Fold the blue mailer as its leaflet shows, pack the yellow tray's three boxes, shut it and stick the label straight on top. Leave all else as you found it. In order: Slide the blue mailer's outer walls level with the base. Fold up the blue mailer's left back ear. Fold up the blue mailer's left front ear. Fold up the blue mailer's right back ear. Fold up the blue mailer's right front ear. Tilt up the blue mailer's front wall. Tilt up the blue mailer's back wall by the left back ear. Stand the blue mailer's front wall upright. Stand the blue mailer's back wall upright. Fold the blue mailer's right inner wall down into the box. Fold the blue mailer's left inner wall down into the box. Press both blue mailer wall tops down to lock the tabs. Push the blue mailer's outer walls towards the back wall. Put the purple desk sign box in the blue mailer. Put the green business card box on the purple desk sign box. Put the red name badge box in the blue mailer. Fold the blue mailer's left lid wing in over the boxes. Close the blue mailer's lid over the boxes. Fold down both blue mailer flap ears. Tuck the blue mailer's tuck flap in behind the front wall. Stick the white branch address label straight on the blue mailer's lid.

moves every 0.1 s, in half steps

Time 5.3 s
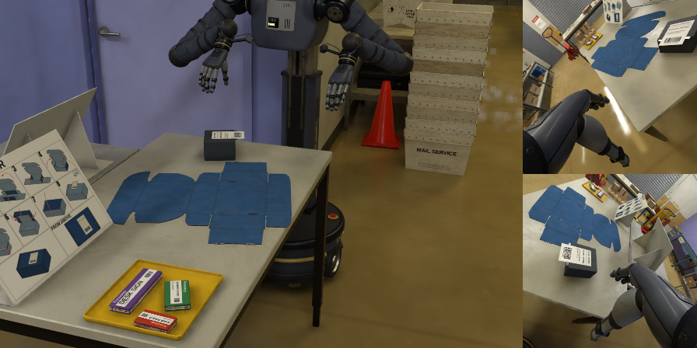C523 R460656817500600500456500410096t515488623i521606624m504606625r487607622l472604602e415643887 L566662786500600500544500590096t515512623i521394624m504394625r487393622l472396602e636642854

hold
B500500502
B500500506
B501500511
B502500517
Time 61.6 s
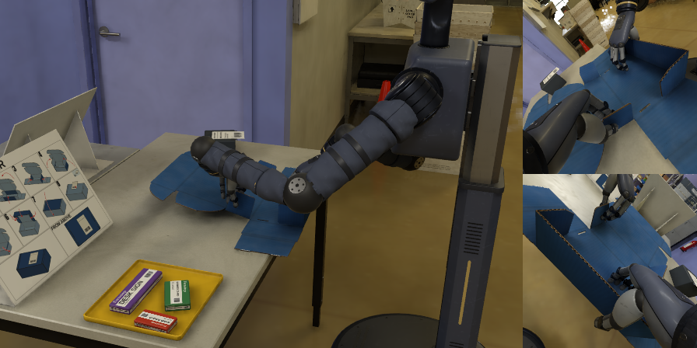C523 R536704675496600499400496501073t515504625i521590626m504594625r488589621l472590609e622687721 L485694646506600500458503409000t516460624i524447625m504449626r487452621l472451610e528656575

Rt500496500i500502500m500501501 L526490495509500536500
Rt500497500 L525492496509502536500
Ri500503500 L525492496511502537500t502471486i496517492e540504440
Rt501502500i500501500m499500501 L526496495511500537500
Rt501506500i499500500 L529498494509500536500
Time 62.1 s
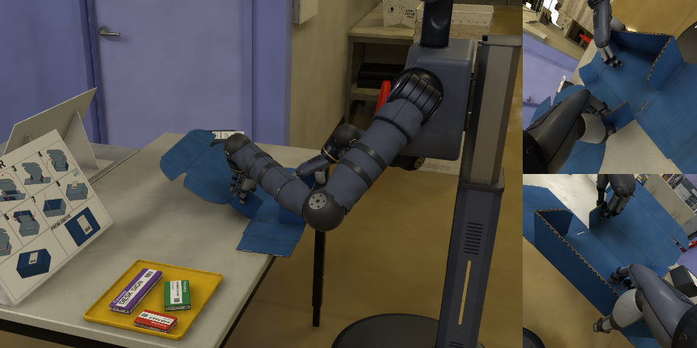C523 R536704675496600499400496501078t514499625i521590626m505594625r488589621l472590609e622688721 L490692644472596509459497409000t515460624i519447625m504449626r487453621l472451610e539659560

L528498496509500536500
Rt501505500i500499500m499498501r500499500l500499500 L526500495511500537500
Rt500502500 L526504495511500537500
Rt500499500i500501500m500499501 L528506496510500538500
Rt500497500m499500501 L528508496510500538500t502472487i502516493m501509495
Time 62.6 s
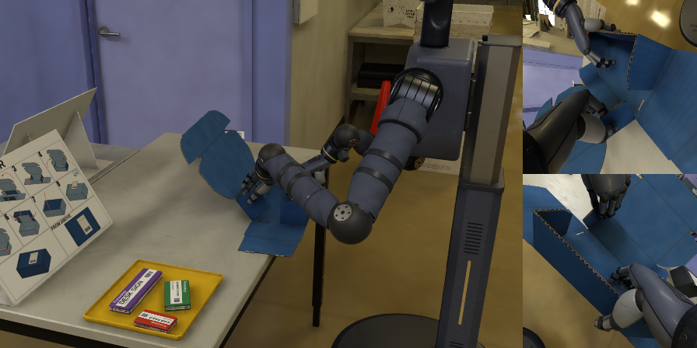C523 R536704675496600499400496501071t515505625i521588626m505593625r488588621l472589609e621687721 L495691643445582516461492408000t515459624i518447625m504449626r487452621l472451610e552659547

Rt500497500i500502500 L525512496511500537500
Rt500497500 L525514496509500536500
L525518496509500536500e571516482
Ri499502500 L524520495509500536500e577520488
Rt501499500 L522522494507500535500e574518493
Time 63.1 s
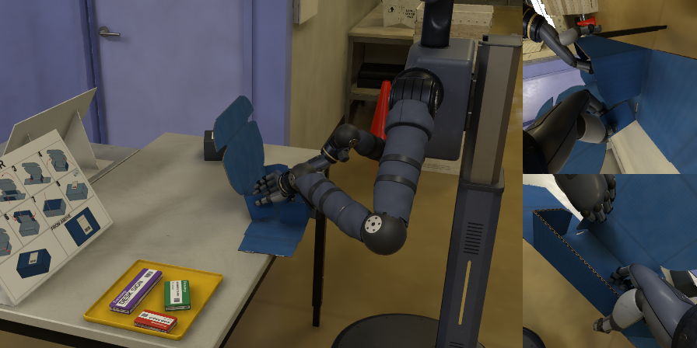C523 R536704675496600499400496501076t514500625i522589626m505593625r488588621l472589609e621688721 L501692642421556523465488407000t515459624i519446625m505449626r487452621l472451610e570662541

Rm499500501 L514522497506500522500e549512499
Ri500502500 L504518500
L497516501
hold
hold
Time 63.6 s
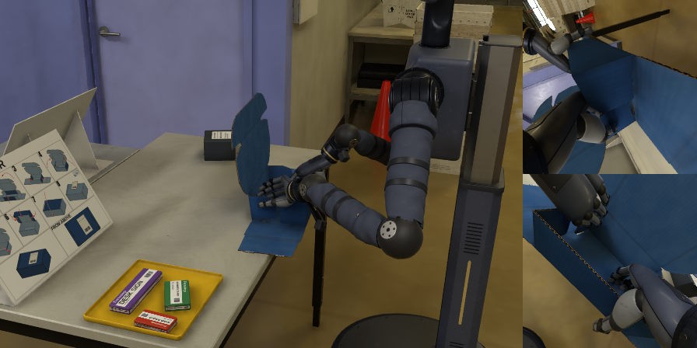C523 R537704675496600499400496501078t515499625i521590626m505594625r488588621l472589609e621687721 L503693642413543525466487407000t515459624i519446625m505449626r487452621l472451610e576663540

R496498502502486489500t500497500i500505499m499503500r500504500l500504499 L498516499497500493500
R496474500503472488500t498484496i500520493m499516495r500517497l500514494 L499518497496500491500
R492456498501466491500t501471488i500529488m500527489r500531490l498528483 L499520497497500489500
R492450498500464496500t502471485i499530486m500529486r500534487l498528479 L500522496497500489500
R492452498498464499500t501477482
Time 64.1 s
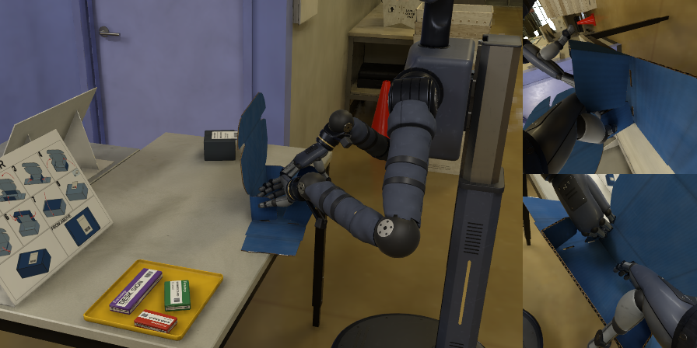C523 R536695675501600501403501474096t517470613i521621613m504622614r488621611l471617592e613686726 L504694641416548525465487407000t514459624i519446625m505449626r487452621l472451610e574662540

R491458499497464501500t498487485i500512491m500512492r500512493
R491462499498464503500t498495493r500507495 L498520499
R493462500498464503500t499500500l499504496
R494464506498466503500
R497470517497466505500i500501500r500501499l499504495 L497520498
